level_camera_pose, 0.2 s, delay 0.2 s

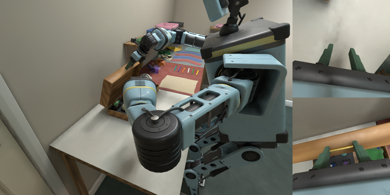R -98 335 879, -59 77 24, 38 1 92, 60. L -23 480 504, 0 100 -1, 94 0 -35, 43. Base. Camera 1374, 1 55 84, 100 -3 0
R476584470441577524538501592060 L494620376500600499594500465043 B500500500

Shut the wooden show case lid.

R484587466438574525539501592052
